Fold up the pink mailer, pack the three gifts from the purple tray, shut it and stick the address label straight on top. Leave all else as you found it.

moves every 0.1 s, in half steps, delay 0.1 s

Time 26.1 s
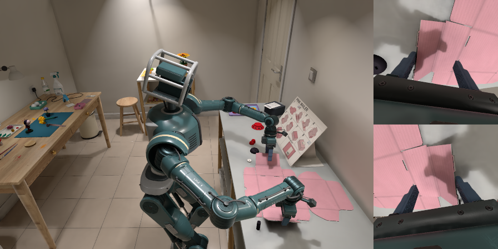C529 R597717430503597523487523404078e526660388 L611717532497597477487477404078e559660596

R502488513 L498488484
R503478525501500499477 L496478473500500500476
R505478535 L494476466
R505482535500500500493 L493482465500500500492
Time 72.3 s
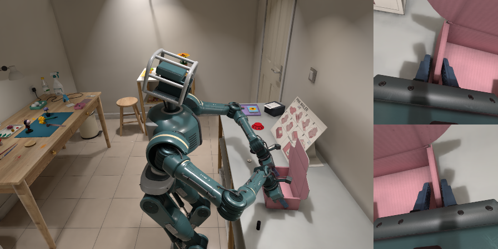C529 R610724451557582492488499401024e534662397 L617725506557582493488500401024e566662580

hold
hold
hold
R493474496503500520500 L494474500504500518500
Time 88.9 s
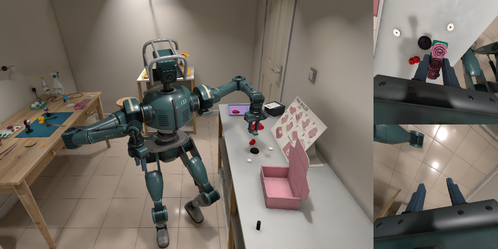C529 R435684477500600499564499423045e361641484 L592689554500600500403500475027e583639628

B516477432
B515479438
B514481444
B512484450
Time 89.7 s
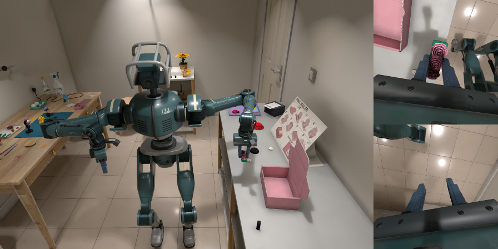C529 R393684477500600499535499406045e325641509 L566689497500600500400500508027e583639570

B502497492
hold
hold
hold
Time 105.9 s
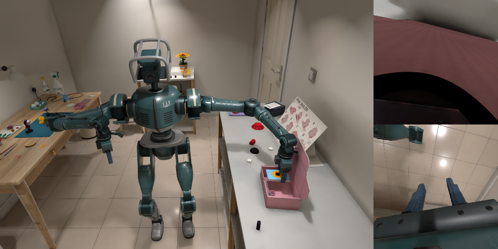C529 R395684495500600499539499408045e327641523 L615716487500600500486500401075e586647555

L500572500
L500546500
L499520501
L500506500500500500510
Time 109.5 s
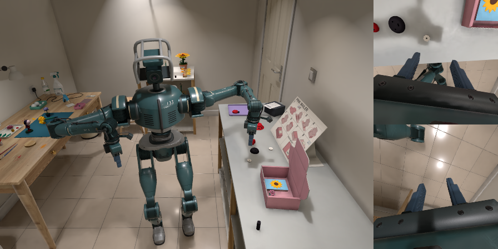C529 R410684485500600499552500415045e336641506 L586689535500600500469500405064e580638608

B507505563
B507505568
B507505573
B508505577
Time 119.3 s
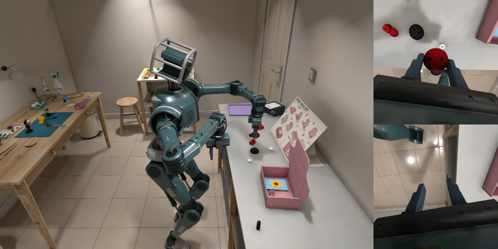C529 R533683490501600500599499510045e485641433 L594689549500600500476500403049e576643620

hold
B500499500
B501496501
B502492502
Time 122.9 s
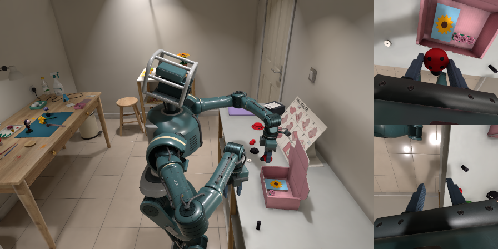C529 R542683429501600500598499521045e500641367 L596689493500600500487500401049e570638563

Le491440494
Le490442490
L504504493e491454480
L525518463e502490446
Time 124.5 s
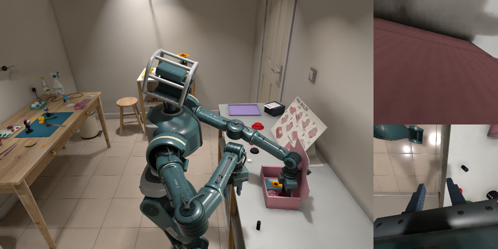C529 R542684429501600500598499521045e500640367 L613727466499600500487500401049e556656512

L500512503
L500504503500500500510
hold
hold
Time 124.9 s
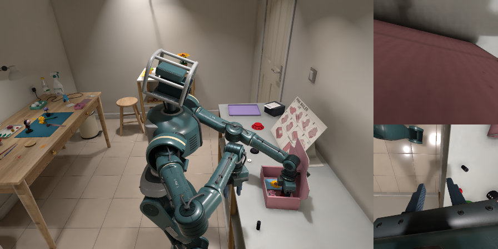C529 R542684429501600500598499521045e500640367 L613730466500600500487500401056e555658510

hold
R513500501499492496517 L500488497e509494508
R550496504493468487500 L500450497
R582494508489448480500 L500412500
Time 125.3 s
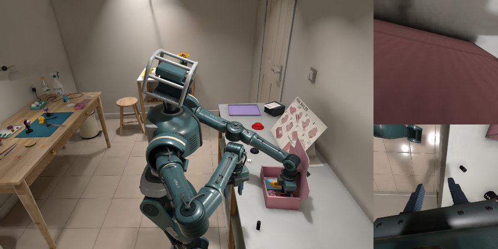C529 R544683429503600499596497526054e501640367 L613728465500600500487500401059e555658511

R596492510487440476500 L500396506
R599492510487438473500 L496402513503506500503
R599492510488436472500 L490428530506528497500
R599492510487436473500 L485454550507552496500e530456578
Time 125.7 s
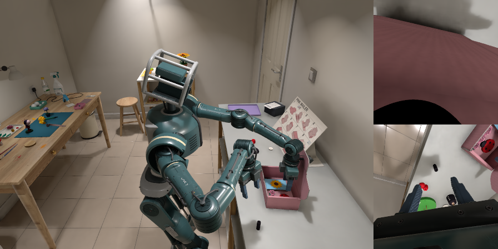C529 R564682431522597495574487566062e511641371 L613707467501600501482501402062e563646522

R599492510487436473500 L482474561507564496500
R598492509487438473500e517502508 L479484567508568497500
R598492509487438470500e513498510 L479486567510570496500
R599492510487436470500 L479488567508570494500
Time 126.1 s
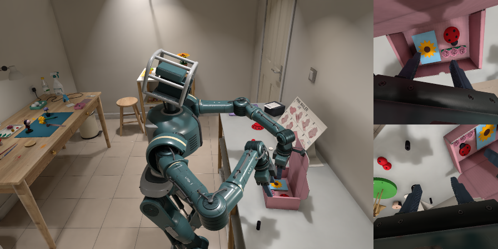C529 R585680433541591500533485593062e516642373 L609700480507600504439508421062e569638541

R599492510487436473500 L479488567508568494500
R600490509487438473500 L479486567508568494500
R599490510487438473500 L479486567510570496500e492478576
R586492509490444476500 L481486565510570496500e487478579
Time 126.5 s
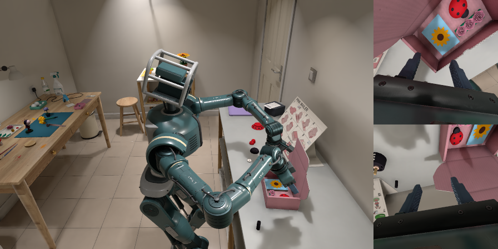C529 R607679435555582514485493599062e520643376 L605697494515599505409516462062e570634559

R550496504496468484500 L481486565508568494500e484484577
R517498500499490493500 L478486565508568494500e479490578
L478486565508568494500e474488578
L482484564508568494500
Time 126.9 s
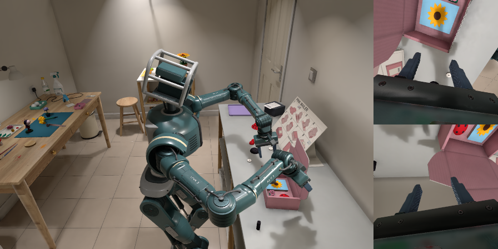C529 R616678436558578523465499594062e523645378 L601694509522597502403522513062e566630576

L489486557510570493500
L500484542511568491500
L517482522513566484500
L533482507515564479500
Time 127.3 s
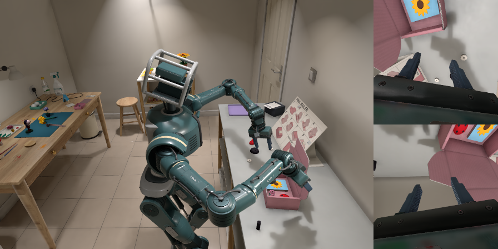C529 R616678436559578523465499594062e523645378 L600691520529596496424525560062e560629591

L541480498515564476500e493490507
L544480495515564476500e492490511
L544480495515564476500e493496510
L544480495515564476500e492500514
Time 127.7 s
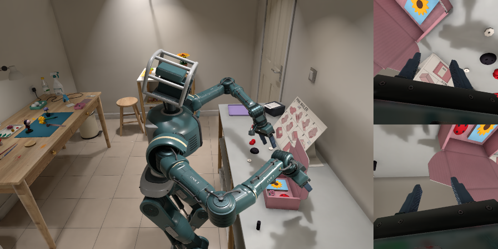C529 R616678435559578523465499594062e523645378 L608686519542590490466526590062e558628594

R500500500 L544480495514564477500e490500516
L541480495513564476500e489502517
L541480495514564474500
L541480495515566476500
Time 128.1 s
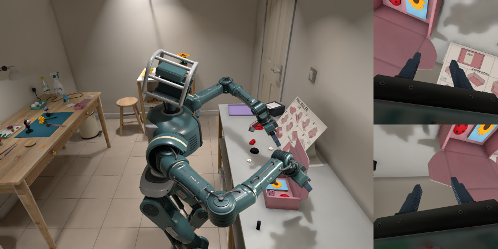C529 R616678435559578523465499594062e523645378 L617682518550583477516517597062e556628597

L542480494515566476500
L538482495513556479500
L521490498507532487500
L506498500
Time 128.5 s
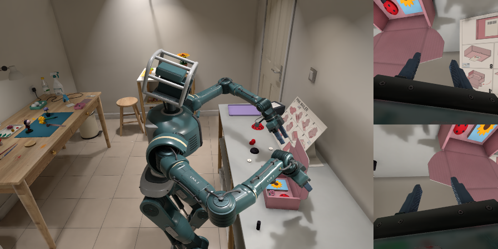C529 R616678435559578523465499594062e523645378 L626678518551578464556502583062e555629599

hold
L500500500
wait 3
L499502501
hold
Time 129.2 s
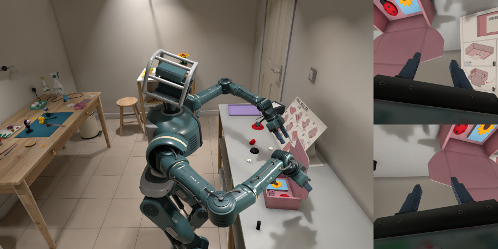C529 R616678435559578523465499594062e523645378 L626678518551578463558501582062e555630599

hold
hold
R518526510 L517526486
R537552519 L532552473e527514464
R544568524 L541566467500502500500
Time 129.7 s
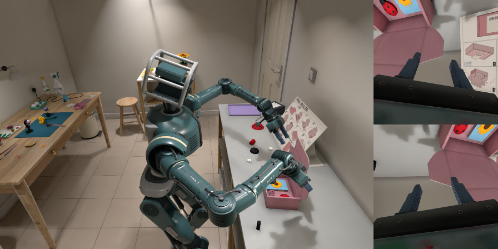C529 R617679436559578523465499594062e524646379 L627680517551578463558501582062e556631598

R540560522 L535558470
R521534521 L514536474
R502510518 L496512482
R486498511500506500500 L486498492501494499500
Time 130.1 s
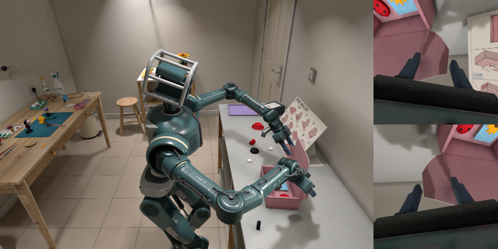C529 R625692441558578523465499594062e531651385 L634692510550578462559501581062e561635590

R479498507500512500495 L480498500501488499495
R477498503500518500500 L477498503500482500500
R475498506500520500489 L473498502500480500486
R473498510500522500500 L472498497500478500500
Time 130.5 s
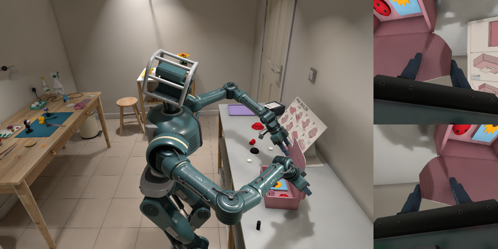C529 R621691442560578517473499596057e530651384 L630692510553578467552500586057e561634590

R475498520501522499486 L469498489499478499486
R478498526501522499500 L470498482499478499500
R480498528501524499483 L473498479500476500483
R485498527500524500500 L477498478500476500500
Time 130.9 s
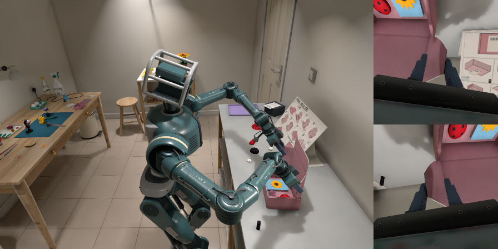C529 R616691444562578506490500600036e531651385 L624692510559578478536500593036e562633589

R489500528500524500482 L483498475500476500482
R496500527500524500500 L488500475500478500500
R499500527500520500486e527494532 L493500476500480500487e514490457
R500500517 L496500484500488500500e508494474
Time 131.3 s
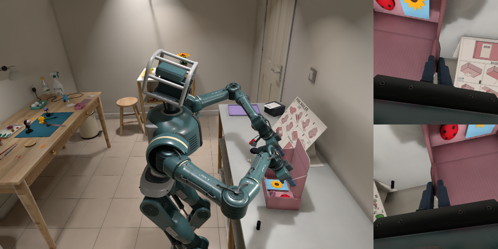C529 R613691450563578495509500600008e536651391 L620692505562578488519500598008e565633581

R500500506500504500500 Le503498491
hold
R499502501500498497500 L499502499500500497500
R486510503497498483500 L486510500498500482500
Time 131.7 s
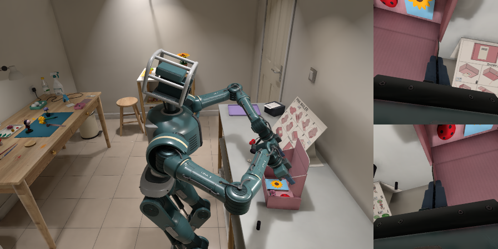C529 R613691452562578491514500599002e538650393 L620692503562578492513500599002e566632578

R473520504495500465500 L475520503495502465500
R469526506494498458500 L469526503494502458500
R472528506494498458500 L472528503494502458500
R473530504495498456500 L473530502494502458500
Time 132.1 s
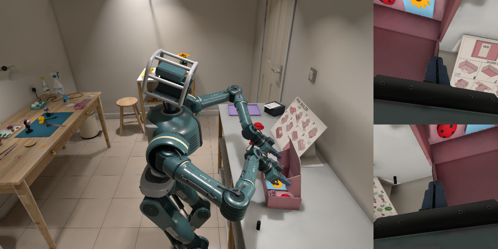C529 R609694452578562489514500599002e535656390 L615695504578561490513500599002e566636579

R476530504495500456500 L475530500494502455500
R479532504495500456500 L477532500493502456500
R482534504495500456500 L480534500493502456500
R484534504494498455500 L483534500494502455500
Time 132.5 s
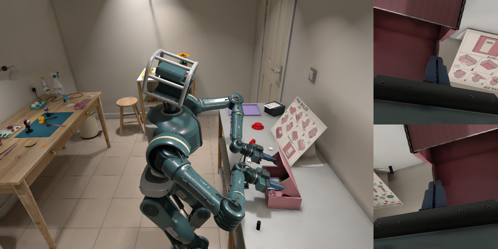C529 R604701453594532486514500599002e531667390 L610701504594532488513500599002e567649577

R486534503494498458500 L487532499494502458500e490578479
R492522503496498473500 L491522497496502473500e489558492
hold
hold
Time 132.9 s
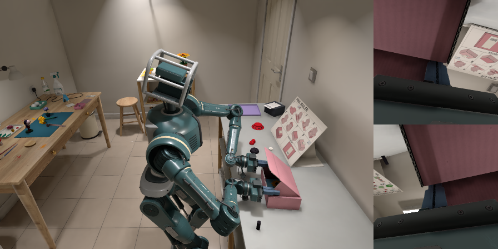C529 R601707454599504486514500599002e528677393 L607708505599504488512500599002e565663572

hold
R501500501499498501514
hold
hold
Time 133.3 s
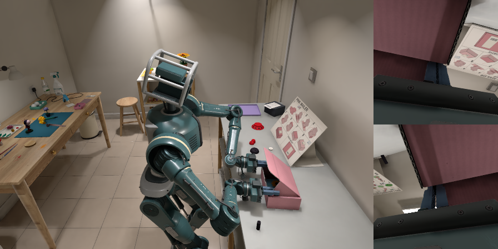C529 R601707454599503487513500599009e528677393 L607707504599504488512500599002e565664572

R503500500500500500500 L500500500
R494500500
R455496500e491500492
R418488498500500506524e481498479
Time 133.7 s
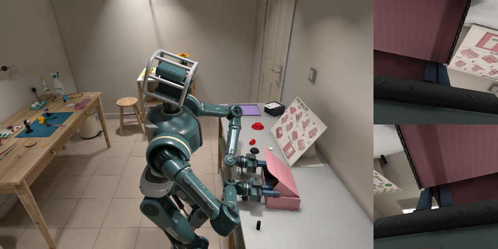C529 R599707454599503487513500599016e528677393 L607707504599504487514500599002e565663573

R428472477505500530500
R456458457508502555540
R481448453516508561540
R493446465526514556540
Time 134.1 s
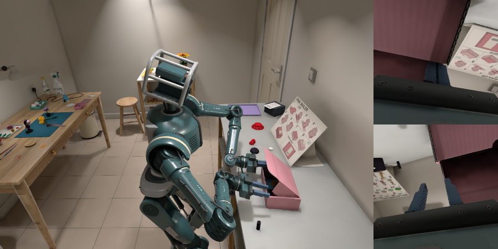C529 R586700448594530486515499599042e523671384 L607707504599504487513500599002e565663573

R505446480537526548540
R511448494544536541535
R514452500546542539500
R514452500546542539500
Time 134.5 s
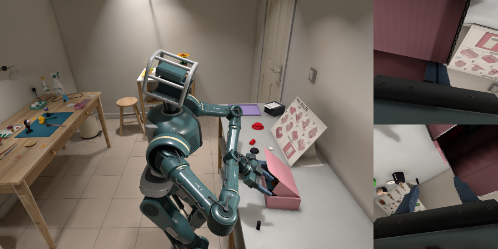C529 R588689444575564483538479590078e524659381 L607707504599504487513499599002e565663573

R516450501546542539500 L499500499499502499500
R516450507546542536500e531470522
R523456525541546535500e547472543
R529468548536550535500e560462562
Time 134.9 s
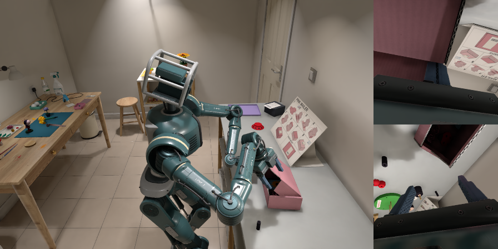C529 R591678446549587490571467563090e531654386 L607707504599504486514500599002e565664573

R537484573526550534500e566440576
R542492589517550531500e567436594
R543496596514552528500e560444610 Le500498500
R545496597514552528500e549456616
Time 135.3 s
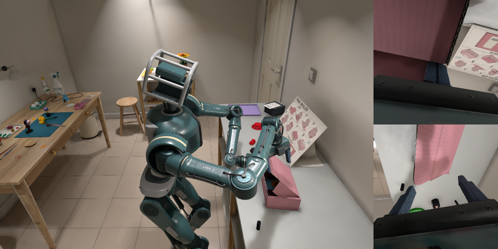C529 R599674462522597493595480526090e545643402 L607707504599504486514499599002e565663573

R545496594516550527500e539474620
R542496592514548525500
R527498561509532517500
R510502524
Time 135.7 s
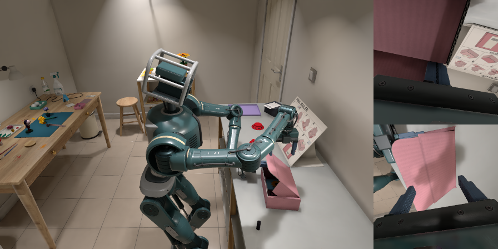C529 R607673482501600499599499489090e554636428 L607707504599504486514500599002e565663573

hold
hold
L500500500
hold
hold
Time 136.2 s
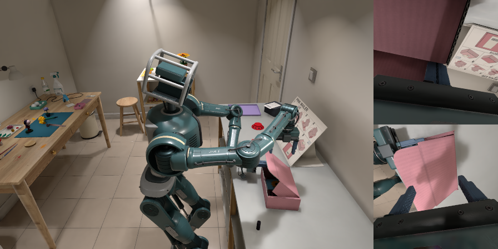C529 R608673483500600500599500487090e554636433 L607707504599504486514499599002e565663573

hold
R501502501
hold
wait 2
R497524497500502500500
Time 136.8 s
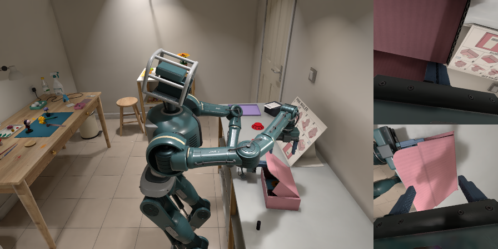C529 R608673483500600500599500487090e554636433 L607708504599504486514500599002e565663573

R496548496500504500500
R489554497
R479546502
R475544503
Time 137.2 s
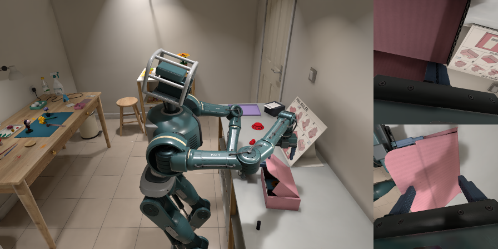C529 R606682483500600500599500485090e554641431 L607708504599504486514500599002e565663573

R479550502
R487552502
R494550500
R507546499e500516503
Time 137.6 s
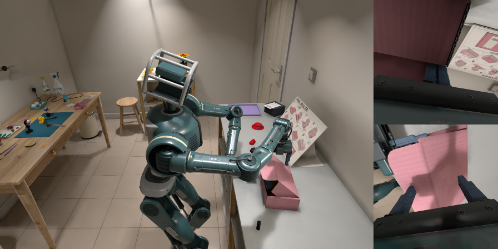C529 R603691483500600500599500485090e554647427 L607708504599503486514500599002e565664572

R514538497e501510507
R503510500e500502500
R487484502501500499482e498492487
R477470503
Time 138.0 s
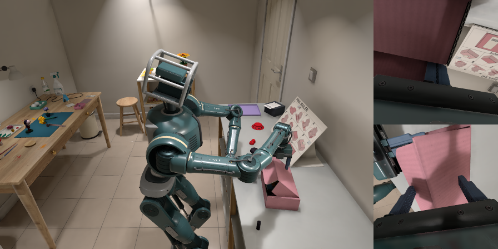C529 R604695483499600500599501485090e554649428 L607708504599504486514500599002e565663573

R475474503500500500476
R479488502500500503500
R484502502500500506500 L500500500499500499514
R490506502500500506500
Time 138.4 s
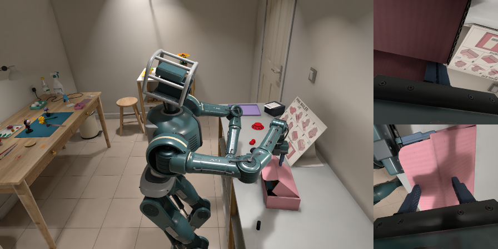C529 R599691484498600501599502485066e553647425 L607707504599504486514500599002e565663573

L500500500500500500500
hold
L493500501
L458498509e485528521
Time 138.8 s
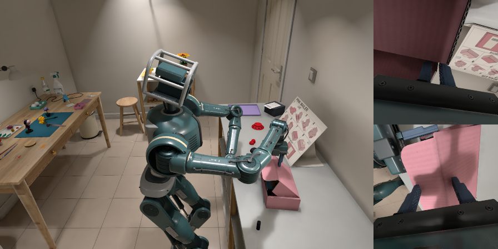C529 R598692484496600501599504485066e553647425 L607707504599504486514500599016e565663573

L425494519501500504524e471548544
L434486539503500525500e472510568
L467478554506500548540
L503476559510502561540
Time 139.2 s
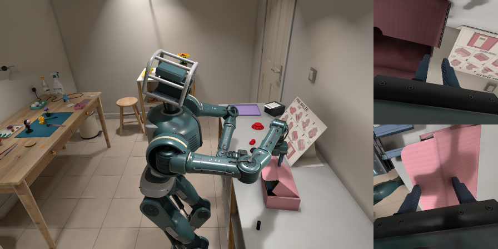C529 R598692484496600501599504485066e553647425 L595705510598517487513500599031e561668581

L532482553512502565540
L560488539509500562535
L581492526508500558500
L591496519509500556500
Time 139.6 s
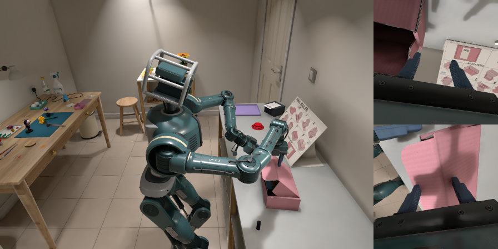C529 R598692484496600501599504485066e553647425 L604702520580559489515499599067e556650598

L589496515508498555500
L589498501503500548500
L590502485499502541500
L587506468495504531500
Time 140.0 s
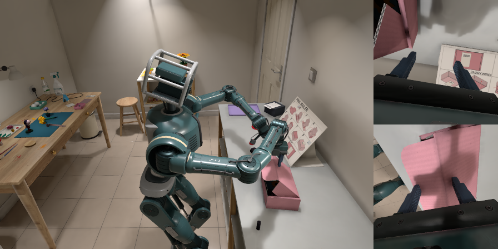C529 R598692484496600501599504485066e553647425 L624701522553585491515501599079e560640593

L582510448490506524500
L567518434490506521500
L549528422490506521500
L520536411487506521500
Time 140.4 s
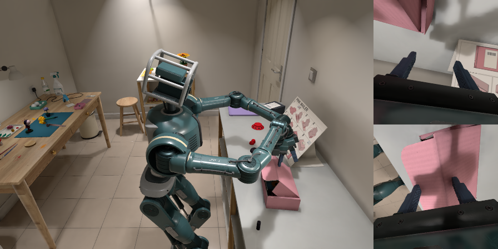C529 R598692484496600501599504485066e553647425 L640703510535592483518511598079e568643575

L493542404489506520500e510530401
L481546403489506520500e503532400
L484540408490506518500e492530397
L488526444494502511500
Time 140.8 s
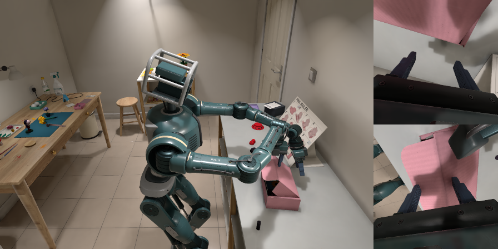C529 R598692484496600501599504485066e553647425 L640712490519594473520523595079e570649553

L497508480
L500502500500500500500
hold
hold
